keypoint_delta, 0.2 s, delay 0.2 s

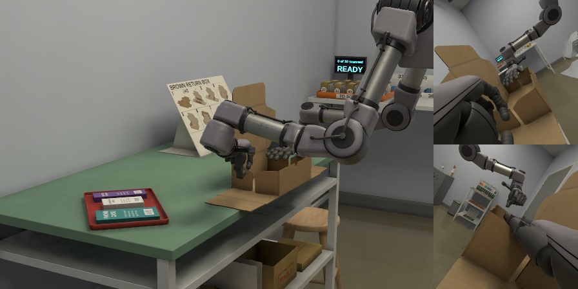R 252 518 2008, -18 88 -44, -53 -47 -71, 30, tips 57 103 74, 30 143 97, 5 154 102, -20 144 98, -45 125 81. L 82 435 1704, 19 90 39, -27 43 -86, 6, tips 16 -30 108, 22 -59 110, 5 -43 72, -11 -40 64, -27 -38 57. Base. Camera 1379, 0 21 98, 100 0 0

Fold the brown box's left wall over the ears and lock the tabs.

R504508498503503503498499497t499500501i500500500r500500500l501496505 L497503480497509483507486526t500518505i502483500m500499502r500500502l500501502 B500500500
